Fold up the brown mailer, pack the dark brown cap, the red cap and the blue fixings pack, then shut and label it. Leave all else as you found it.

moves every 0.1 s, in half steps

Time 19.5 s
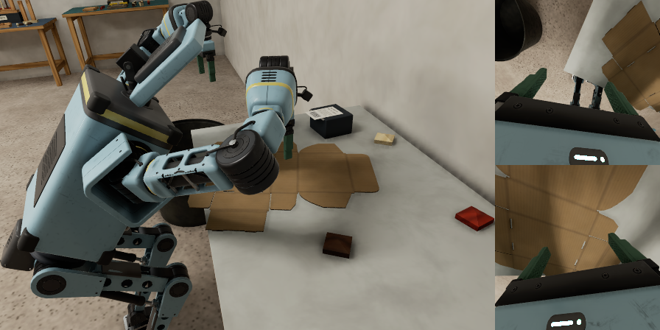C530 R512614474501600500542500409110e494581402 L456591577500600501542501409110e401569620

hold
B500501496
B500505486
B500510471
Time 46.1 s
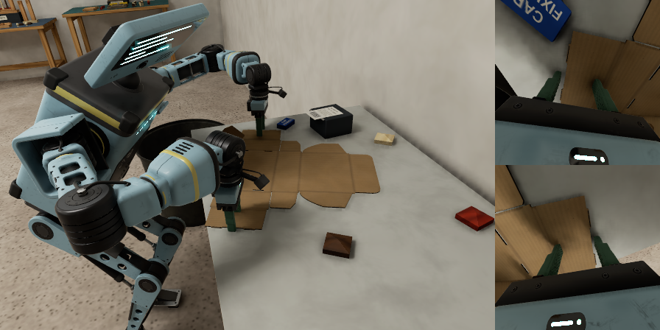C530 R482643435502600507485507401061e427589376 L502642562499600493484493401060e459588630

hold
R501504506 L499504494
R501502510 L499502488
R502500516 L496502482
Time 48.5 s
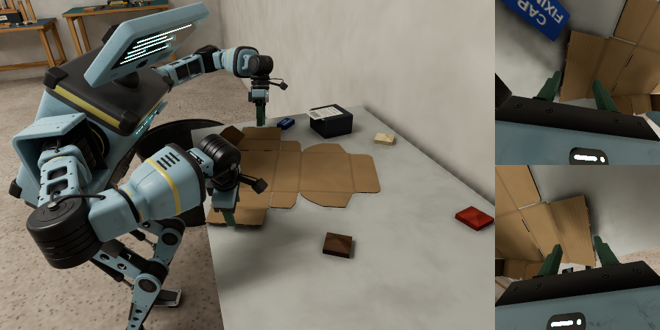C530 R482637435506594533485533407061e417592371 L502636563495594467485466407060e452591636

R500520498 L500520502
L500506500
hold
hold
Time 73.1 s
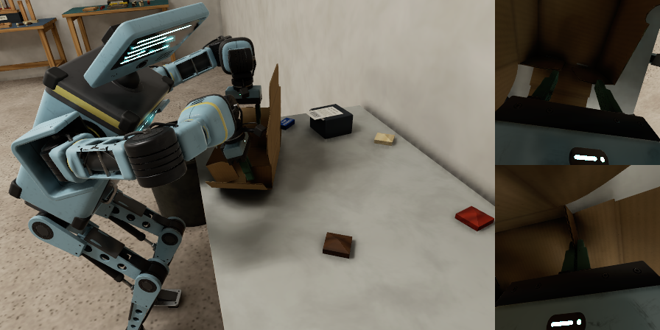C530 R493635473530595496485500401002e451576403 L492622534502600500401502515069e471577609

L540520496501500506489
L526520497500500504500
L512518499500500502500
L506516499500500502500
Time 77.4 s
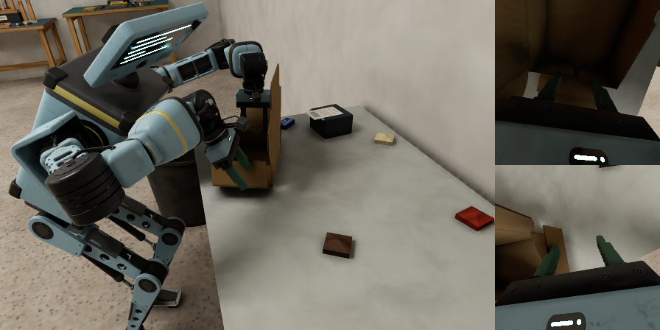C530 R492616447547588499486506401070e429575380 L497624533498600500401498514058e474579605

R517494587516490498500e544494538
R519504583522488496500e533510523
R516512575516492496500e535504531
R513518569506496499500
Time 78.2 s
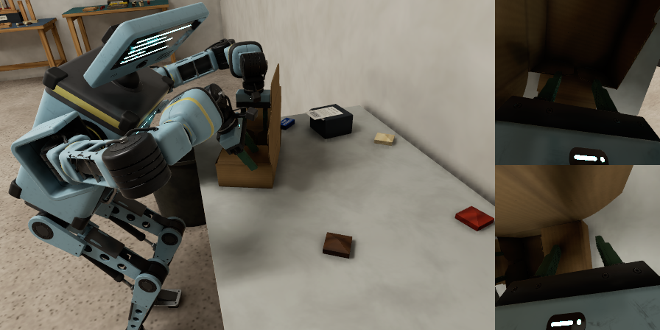C530 R497621475549586512493518402067e445575395 L497624533498600500401498514058e474579605

R502538524496500502500
R502542520492504503495
R497542510489506509500
R492544503490506519495e519502528
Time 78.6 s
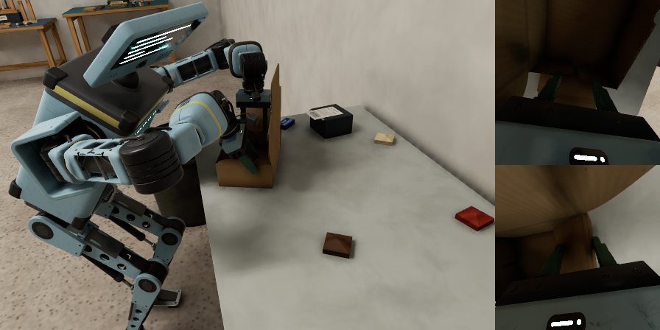C530 R497629479547588506490513401055e450577401 L497624533498600500401498514058e474579605

R492548497491506525500
R489546495491504529496
R489542491491504531500
R491536491493504529500
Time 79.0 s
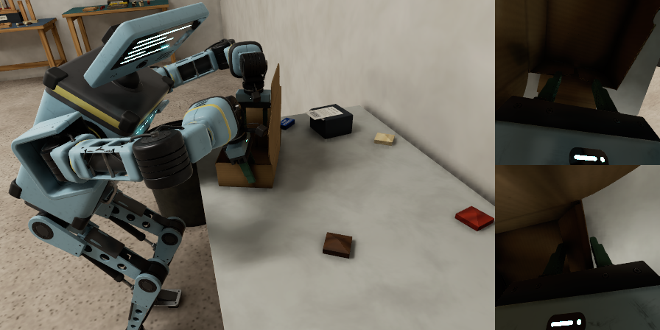C530 R495638478528596498485503401047e454579406 L497624533498600500401498514057e474579605

R495520488496502517500
R497508488499500506492
R498502484
R498498484500500500484
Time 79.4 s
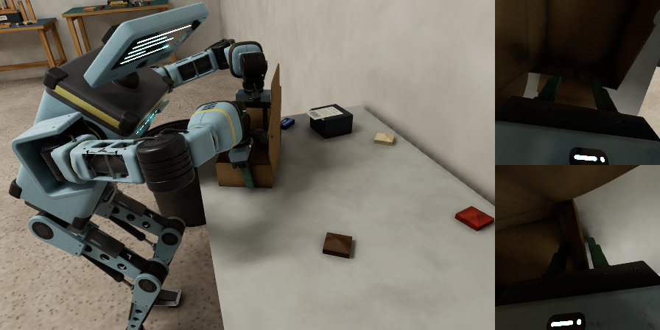C530 R493641475520598497484500401040e454581405 L497624533498600500401498514057e474579605

R499498486
hold
hold
R501500494496500500490
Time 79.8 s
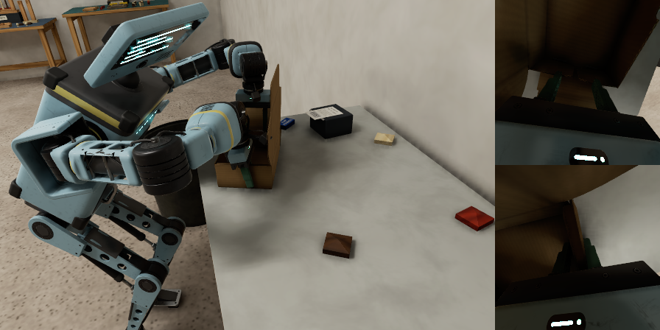C530 R493641474521598498484501401025e453581404 L497624533498600500401498514057e473579605

R501500494496500500490
R502500500498500500491
R502500500498500500491
R502500502498500500494
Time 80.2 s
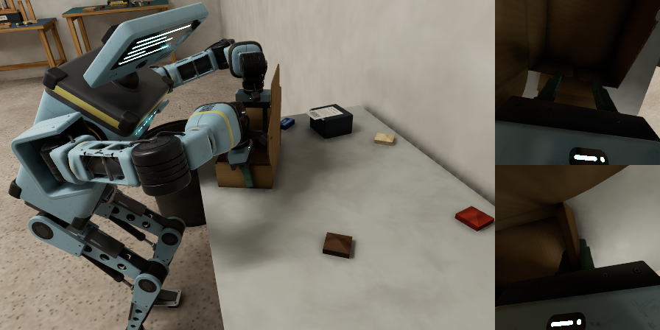C530 R493640473520598497483500401010e453581403 L497624533498600500401498514057e474579605

R502500504498500500495
R502500504500500500495
hold
R502498504
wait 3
R506502503499500490509
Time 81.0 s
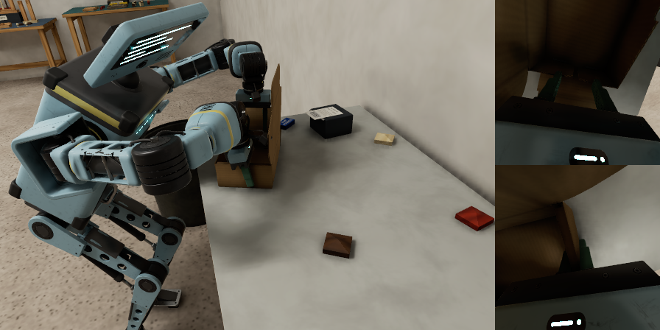C530 R493640473520598496483500401009e453580404 L497624533498600500401498514057e473579605

R508504503498500478500
R512504503495500470500e496486496
R510506503495500472500
R508506503495500474500
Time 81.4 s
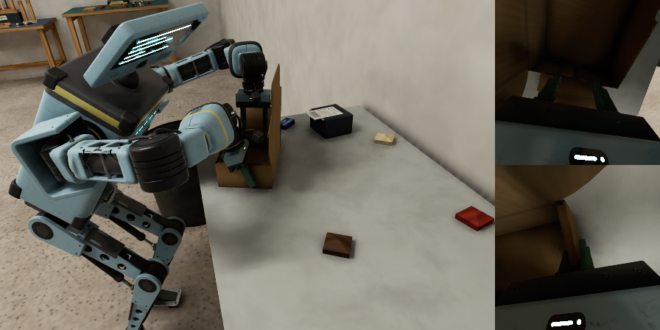C530 R495640473538592493484500401010e452579403 L497624533498600500401498514057e474579605

R506508503498500476500
R504510504498500484500
hold
hold
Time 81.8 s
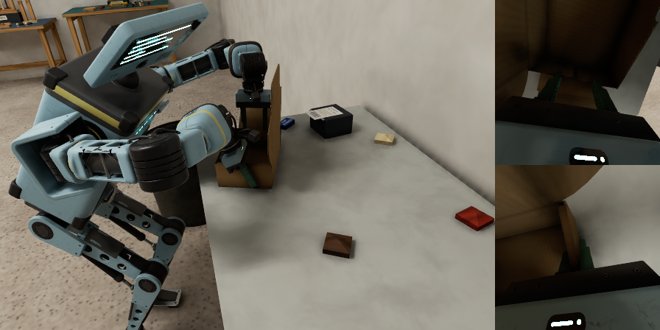C530 R496640473544589492483500401010e452579403 L497624533498600500401498515057e474579605

R500512504499500494490 L496494500494484499500
L494474503488466497500
L495454507483456496500e479480530
R500512502499500494500 L497448510481452496466e474478537
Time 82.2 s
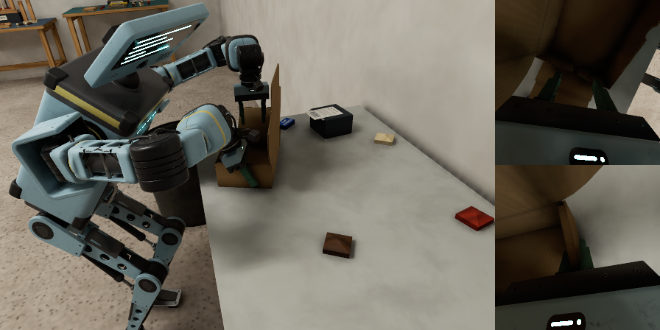C530 R496640473544589493484500401009e452579403 L496619534501600492400500494058e471577610

L504454524481448494500e467484548
L510462541479446494500
L514470553479446494500
L516476559479446494500
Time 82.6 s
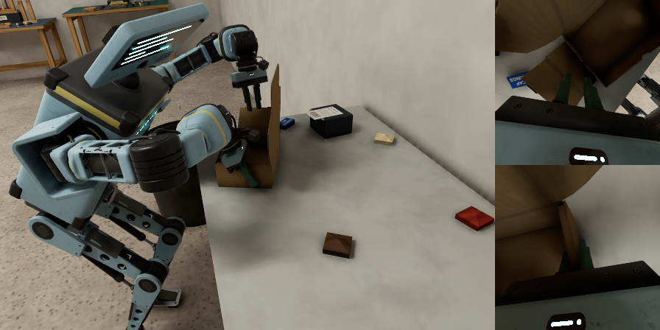C530 R496640473544589493484500401009e452579403 L498610543513597478413500450024e463576622

L518480560479444494500
L521484562479444494500
L523490566479446494500
L525500570481446496500e445518550
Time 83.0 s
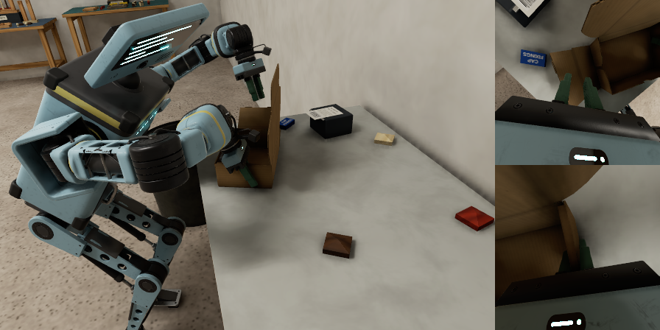C530 R496640473544589493484500401009e452579403 L503607557528592471441493420024e452580635

L529514569481446496500e446518544
L533524569481448494500
L528540555483458496500
L520552536488472497500
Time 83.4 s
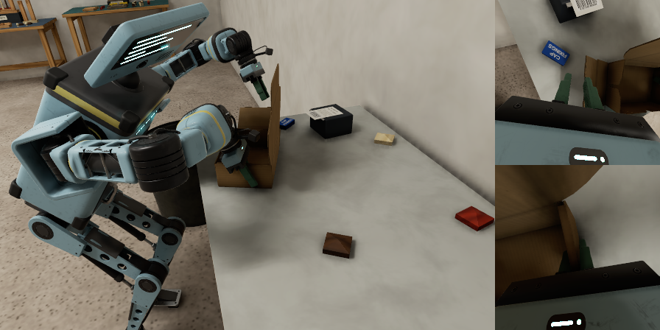C530 R496640473544589493484500401009e452579403 L509613570541587472472482406024e441585643

L509562513492488499500
L502562498494498501500
L500540496
L500514498
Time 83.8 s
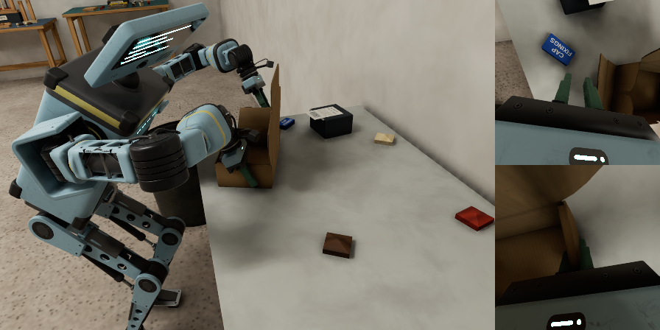C530 R496640473544589493484500401009e452579403 L510624571541586469474479406024e438590646

hold
hold
L502494482510496499521
L502484466520490498540
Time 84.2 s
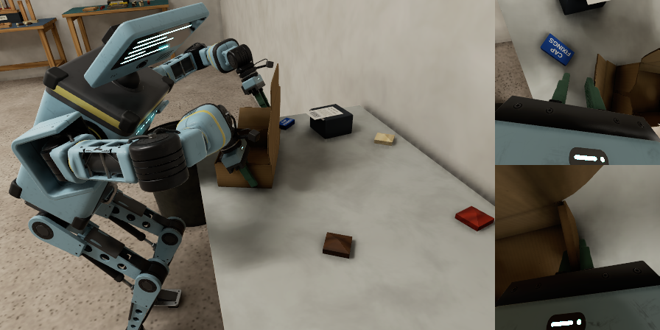C530 R496640473544589493484500401009e452579403 L510623568543587475476484404037e440589644

L499472454524488496540e560464458
L492466446520490498500e559456452
L491470433510496499500e555462450
L492480418498502500500e549474453
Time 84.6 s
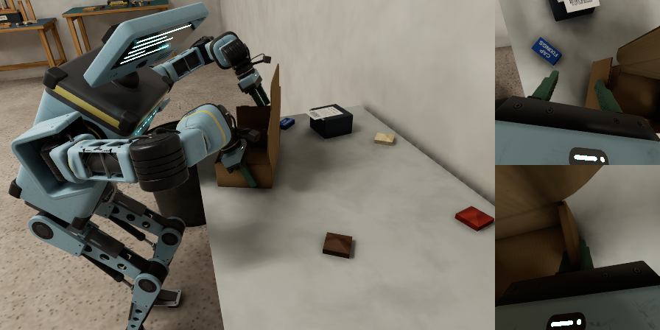C530 R496640473544589492484500401009e452579403 L508615556546588486481494402069e452581635

L493496412484508504500
L493504416476512504500
L492512422484510502500
L491516431494504501500
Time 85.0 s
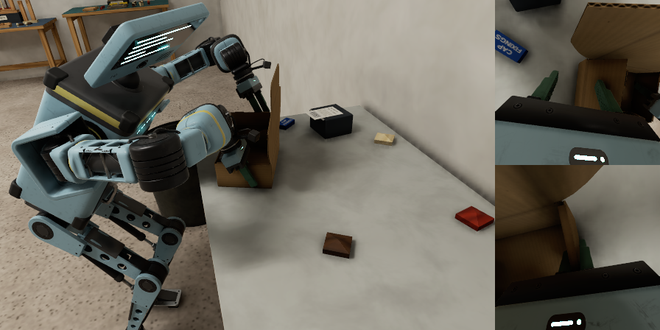C530 R496640473544589493484500401009e452579403 L506616538543586473475482405069e460581627

L492524443e532494460
L493528452500500500497
L494530462
L495534470500502500493
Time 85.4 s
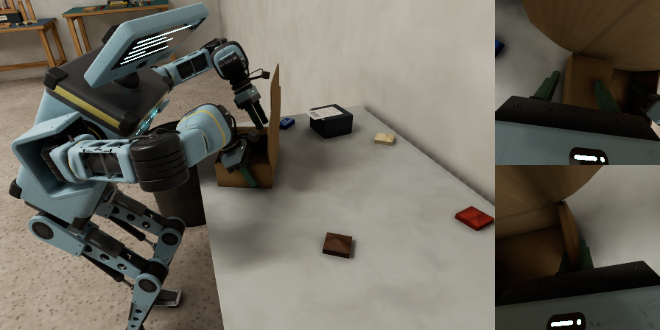C530 R496640473544589493484500401009e452579403 L504621529543586473475482405060e466580620

L496540476502500500500
L494544483506496501496
L493544493513494507500
L494542505518494514495
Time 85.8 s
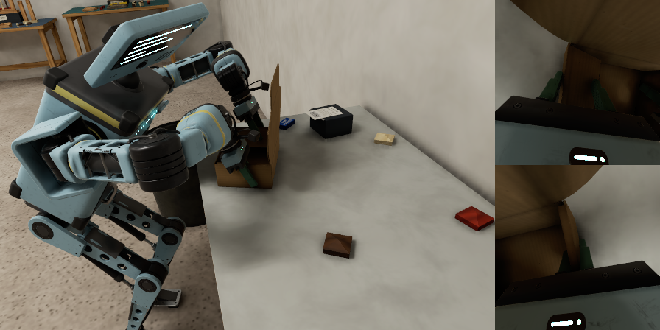C530 R496640473544589492484500401009e452579403 L503629527542589480479488403051e469583615

L493544509518494522500e519496470
L491548511519494526500
L493540513519496524500
L493534513517498524496
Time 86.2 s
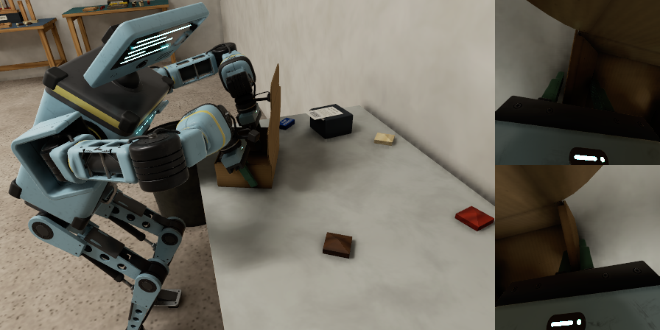C530 R496640473544589493484500401009e452579403 L501638528525597494483498401046e473583608

L497520512510498515500
L501508514503498506493
L504502516
L504500516500500500484
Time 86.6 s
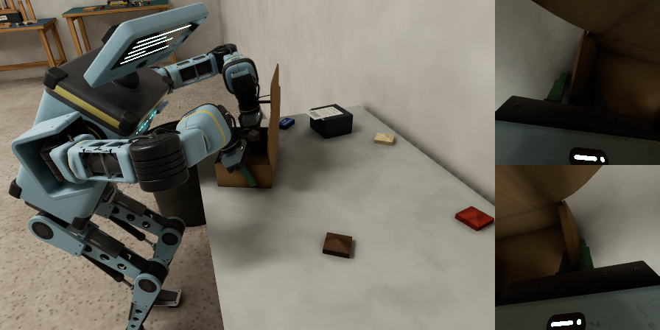C530 R496640474544589493484501401009e452579403 L501640531520598496484499401033e473584608

L503498514
L505500514504500498471
hold
L502500502502500500500
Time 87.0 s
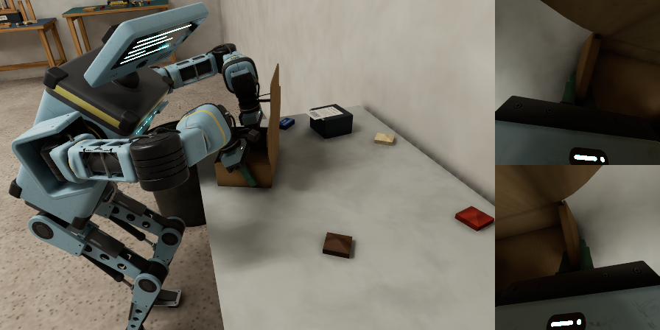C530 R495640473544589493484500401009e452579403 L502640533521598497484500401009e473584609

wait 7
L502500498
hold
hold
L504502498499500490509
L508504497496500480500
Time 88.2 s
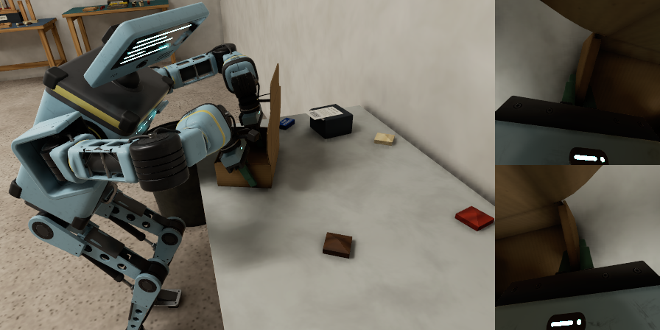C530 R495640473544589493483500401009e452579403 L502640533521598497484501401008e473584609

L510504497495500472500
L506506497495500474500
L506510497497500474500
L506510497498500476500e497504508
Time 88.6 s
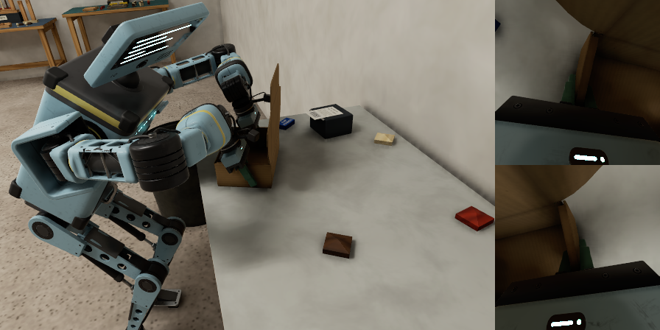C530 R495640473544589493484500401009e452579403 L504640532541591494485500401010e471585612

L502510498499500486500e498500504
hold
hold
hold
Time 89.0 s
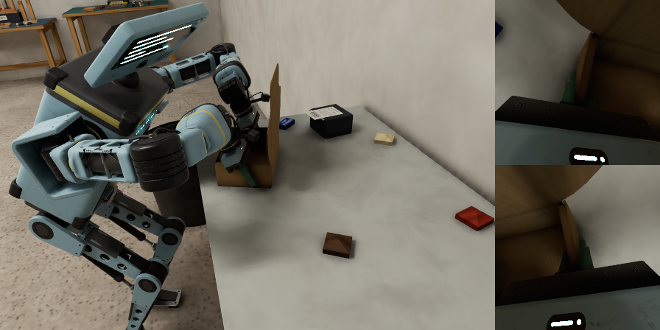C530 R495640473544589493484500401009e452579403 L504640532545589493485500401009e471584612

hold
R504506498497500494504 L498508498500502496504
R508500495 L504504498
R532500483 L529502485
R561500468 L557502470
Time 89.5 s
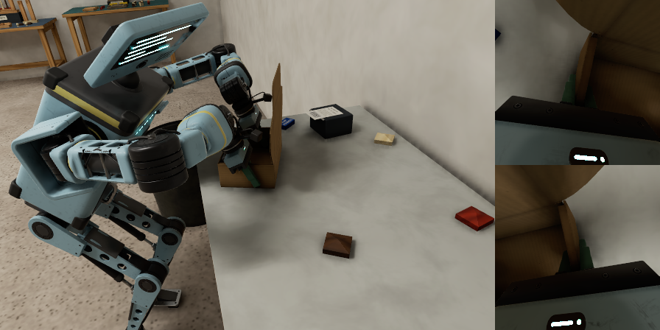C530 R499640471545589493484500401009e452579403 L508639530546589493485500401009e472584611

R574502462e495504490 L571504464e522502458
R575502464e497500494 L573504464500500496500e521500454
R574500462 L573504464e521500450
R572502462500502496500 L573504464
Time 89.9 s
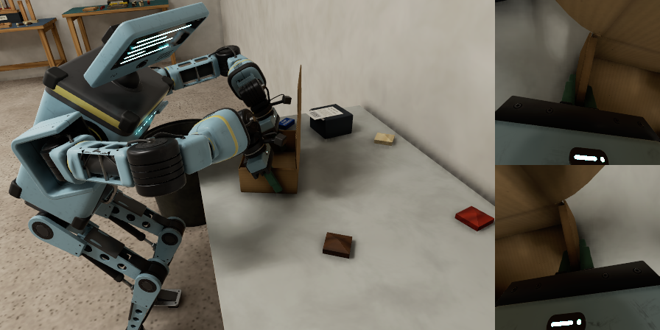C530 R515640463545589493485500401009e451580401 L523639522545589493485500401009e476584601

R575502464 L575504464
R573502464 L573504466
R569502467 L569504469
R567500467 L565504469
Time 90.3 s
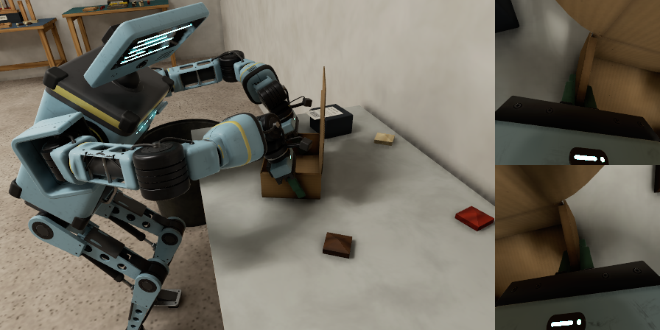C530 R529640456545589493484500401009e452583402 L538639514545589493485500401009e480586589

R559500470e512504517 L559504472
R550502475e510502515 L550504477502500496500
R531500485 L531504487
R512502495 L512504497
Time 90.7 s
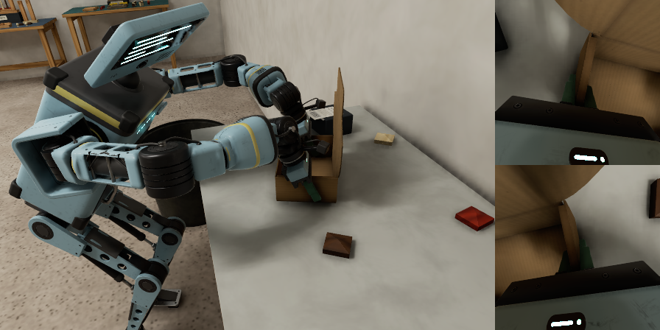C530 R537640451545589493485500401009e454584405 L546639510545589493485500401009e482588580

hold
hold
R502502500500502498521 L502504502500500496521
hold
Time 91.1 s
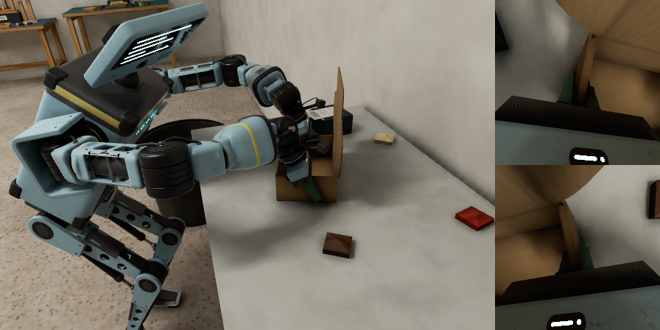C530 R538640451546589493484500401016e454584405 L546639510546589493485500401023e482588580

hold
hold
R498498500 L500500500502502500500
R488460503500500502500 L490464503502500504500e496476502
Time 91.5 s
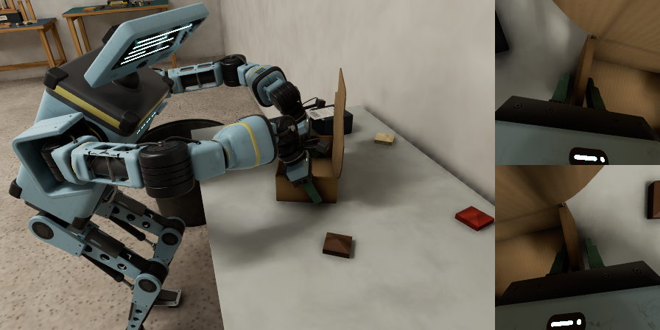C530 R538639451546588492484500401030e454584405 L546639510546589493485500401030e482588580

R476418504500500504500 L478420504501500506500e493452507
R468392505500500504500 L470394503501500506500e491444507
R464400504501498506500 L468402505501498508500e488448503
R457422492501498506500 L465420516501498508500
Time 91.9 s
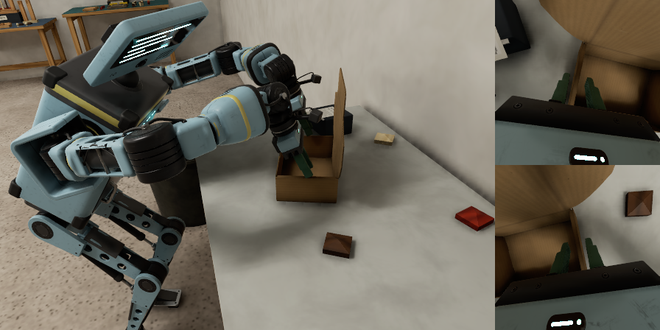C530 R530617452543590493485500401030e451574403 L539618512541591494485500401030e480577581

R445446478501500506500 L459440528501498508500
R430470461501500506500 L445466550501500510500
R416490446501500506500 L435488567501500510500
R409498441501500506500e432502429 L430498578501498510500e475496585
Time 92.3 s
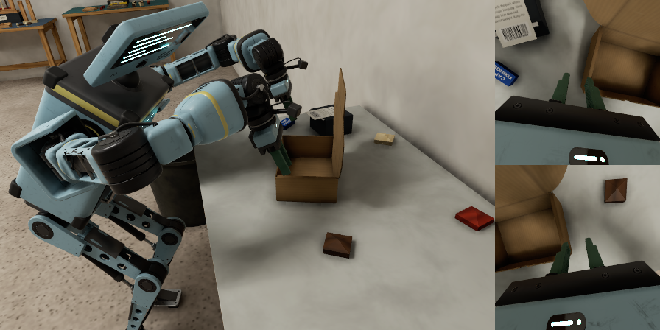C530 R517612444540591493485500401030e441571392 L529611521536593495485500401030e476573593

R407500439501498508500e428504431 L428500578501498510500e467496584
R407500441501498508500e427510437 L428500578501498510500e464500582
R409500441501500508500 L428500578501500510500e462506578
R409502441501500508500e426532443 L428500578503500510500e458506575
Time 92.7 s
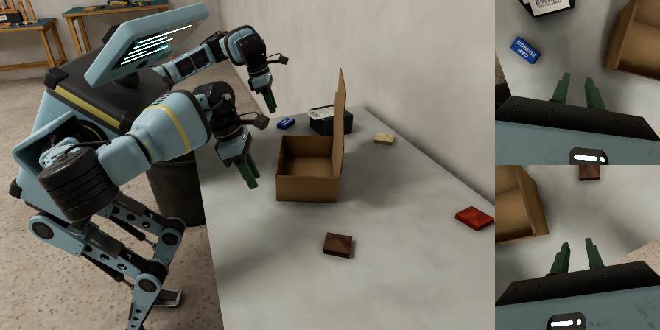C530 R494611430535593494485500401030e425573378 L512611541529595496486500401030e469573611

R409502441501500506500e422538448 L428500578503498512500e453506573
R409502439501500506500 L427500576501498512500e449510572
R409498439501498508500 L429500576501500510500e445510568
R409500441501498508500 L431500576501500510500
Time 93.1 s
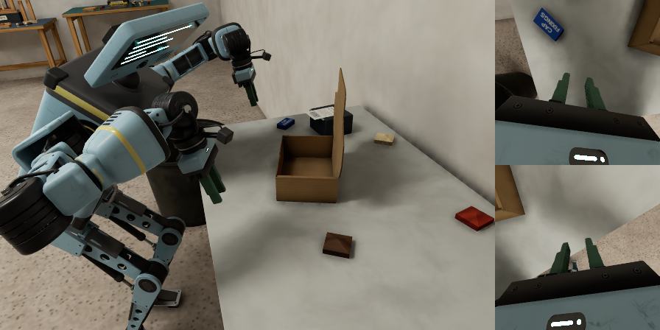C530 R474611417531595495486499401030e406580368 L496610558523597497487500401030e458575627

R409500441501500506500 L433500571501498510500
R409500439501500506500 L440500565501498508500
R409500439501500508500 L451500553501500508500
R411500441501498508500 L471500531
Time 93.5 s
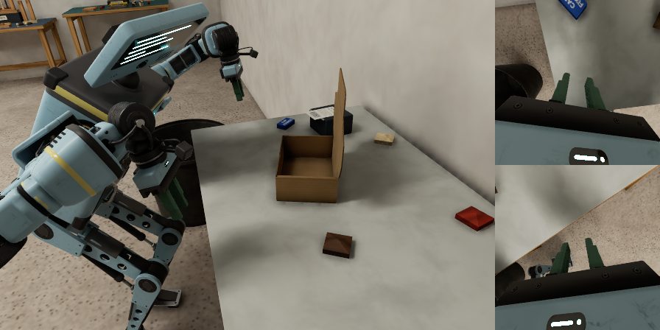C530 R454611404527596496486500401030e385589364 L485610571518598498487500401030e446579639

R411500441501498508500
R411500439501500506500e400536508 Le500500500
R409500439501500506500e395526517 Le502502500
R409500441501500508500e392514525 Le502504500
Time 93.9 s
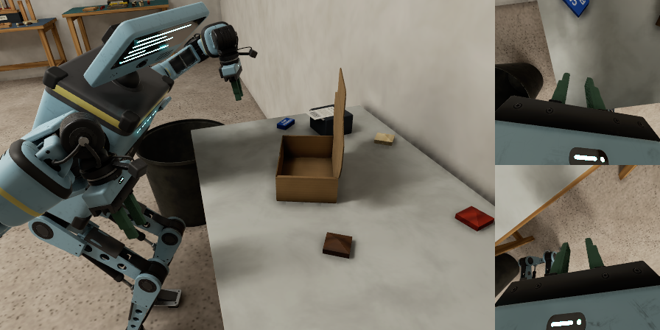C530 R434611391523597497487500401030e363597366 L484610571517598498487500401030e445579640

R413500441501500506500e395504535
R416498442501500506500e394490543
R418498446501500506500e397478551 Le498492500
R427498451501500506500e411470552
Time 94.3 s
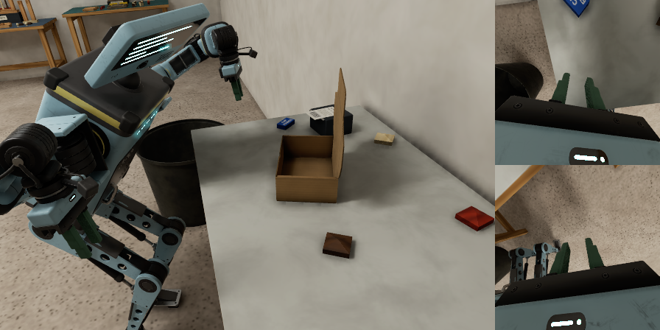C530 R416611379519598498487500401030e340596375 L484610571517598498487500401030e445579639

R437498458e431474547
R463500476e463482530
L500500500
hold
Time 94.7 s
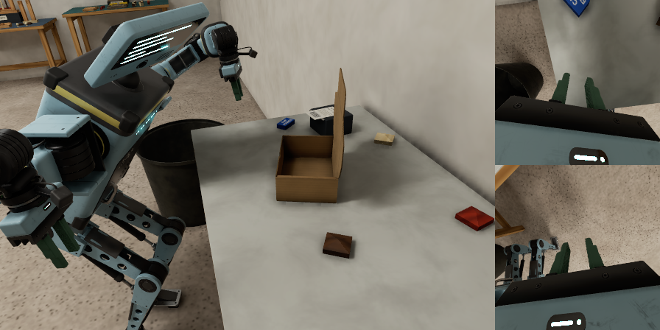C530 R409611375518598498487500401030e330592382 L484610571517598498487500401030e445579640

hold
R500500500
hold
hold
L498500502
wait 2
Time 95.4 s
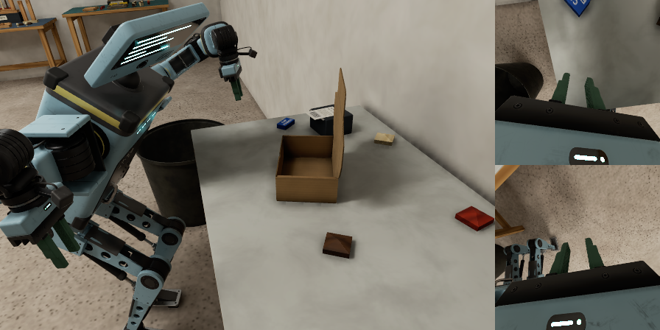C530 R409611375518598498487500401030e331592382 L484610571517598498487500401030e445579640

hold
B501499503
B502497511
B505493522
B508489534
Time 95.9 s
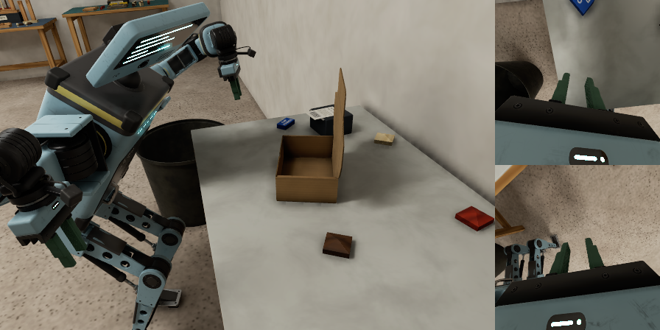C530 R414611375518598498491500400030e336592379 L483610574517598498491500400030e441579641

B510486545
B512484555
B514481562
L502500500 B516479569
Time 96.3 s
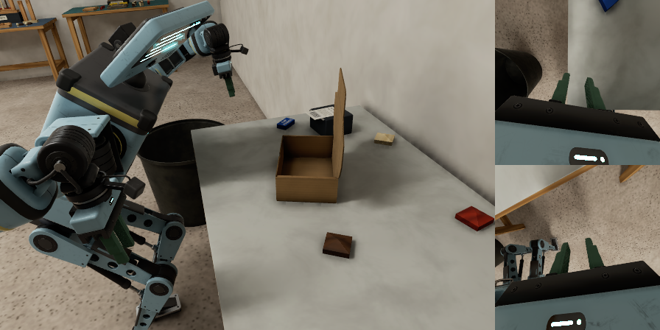C530 R440611377518598501506500400030e362592369 L476610584517598501506500400030e424579643

B517478574
B518477577
B518477577
B518477576
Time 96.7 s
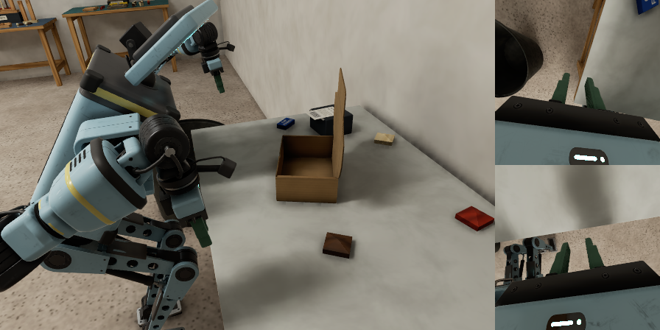C530 R476611386517598505529500404030e402592360 L464610596517598505529500404030e400579642

B517478573
B516480568
B515482563
B513484555
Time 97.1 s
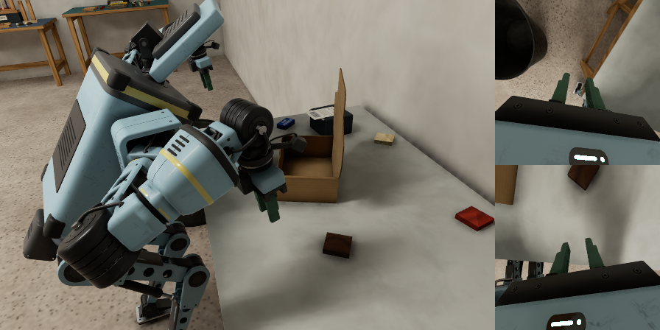C530 R507611402516598509548500413030e439592361 L451610604515598509548500413030e378579636

B510486544
B507489534
B505493523
B502497511
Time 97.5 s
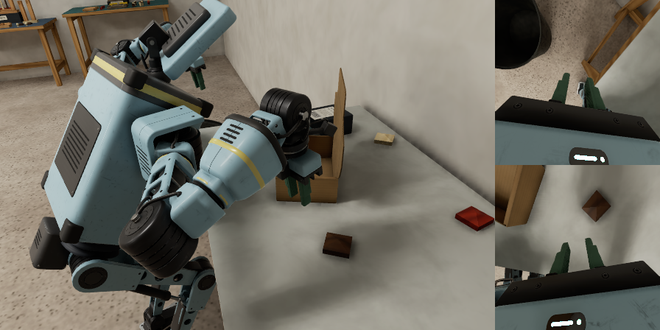C530 R521611412514598510558500418030e458592364 L444610607514598510558500418030e368579631

hold
hold
hold
hold
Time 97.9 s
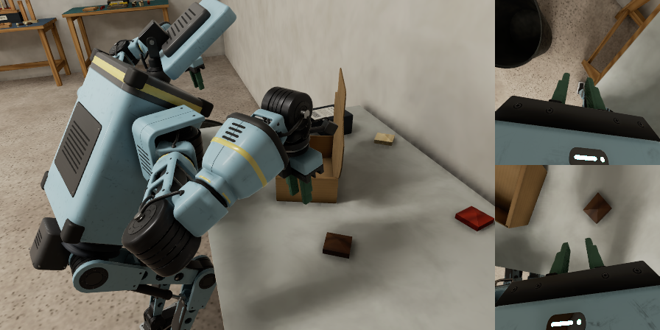C530 R521611413515598510558500419030e459592364 L443610608514598510558500419030e367579631

hold
hold
R512504497500514502540e500480502
R523510494499530506540e500458504
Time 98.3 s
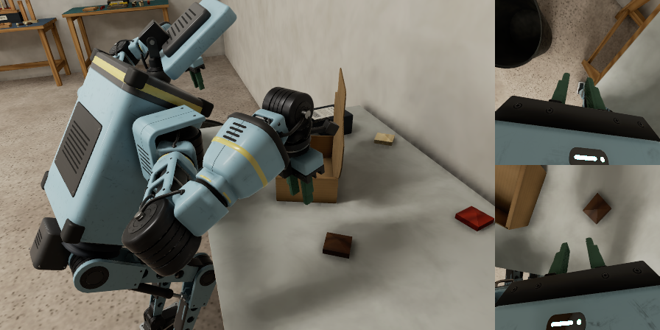C530 R522611412515598510555500416040e459590365 L443610607514598510558500419030e367579631

R529514491499540508539e501440508
R533514489499544508500e511450509
R535512488497546508500
R537516488497546508500
